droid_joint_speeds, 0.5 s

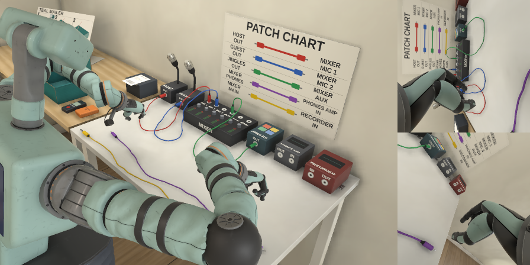R joints 56 101 -45 137 71 -88 99, 486 -370 921, 11 -26 -96, 97 -18 16, 16, tips 13 19 105, 13 59 106, 5 37 62. L joints 93 70 -77 138 76 -110 91, 502 195 923, 27 50 -82, -90 43 -4, 15, tips 13 -20 104, 13 -58 106, 5 -37 62. Torso joints 161. Base. Camera -116 -743 1554, 60 60 -53, 72 -70 3

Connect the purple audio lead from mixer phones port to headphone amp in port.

[0.01, -0.09, -0.02, -0.09, -0.01, -0.02, -0.04, 0.80, 0.000, 0.000, 0.000, 0.000, 0.000, 0.000, 0.000, 0.000, 0.000, -0.03, -0.03, 0.00, -0.09, -0.05, 0.07, -0.07, 0.81, 0.000, 0.000, 0.000, 0.000, 0.000, 0.000, 0.000, 0.000, 0.000, 0.000, -0.033, -0.055, -0.003]
